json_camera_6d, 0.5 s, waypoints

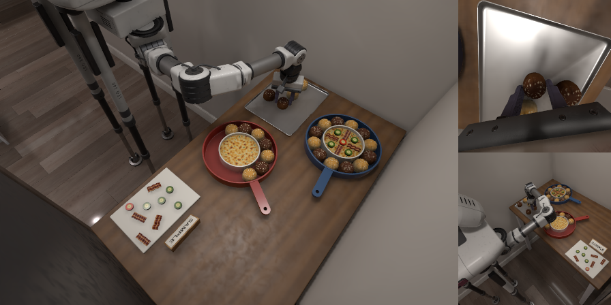R 220 -210 1079, 2 54 84, -97 -19 14, 45. Camera 830, 0 -54 -84
{"arm": {"position": [0.220, -0.210, 1.079], "rotation": [-0.241, 0.816, -0.525, -0.970, -0.194, 0.144], "gripper": 0.045}}

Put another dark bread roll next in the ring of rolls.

{"arm": {"position": [0.219, -0.220, 1.062], "rotation": [-0.241, 0.816, -0.525, -0.970, -0.194, 0.144], "gripper": 0.042}}
